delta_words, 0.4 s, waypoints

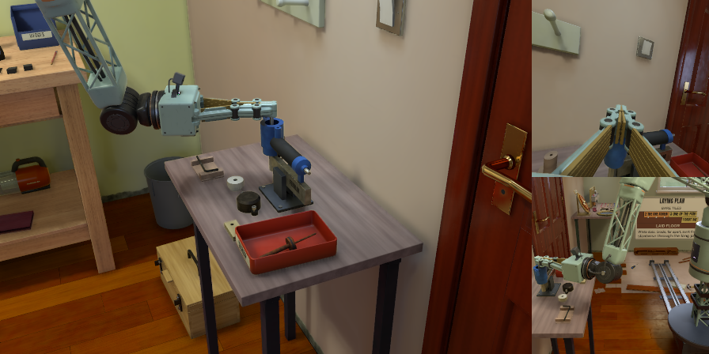R -11 474 1181, 100 2 0, 0 0 -100, 0. Base. Camera 672, -2 48 88, 100 3 0

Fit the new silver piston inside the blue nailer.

R left 30 up 3 near 10 tipleft 8 open 40 B500500500
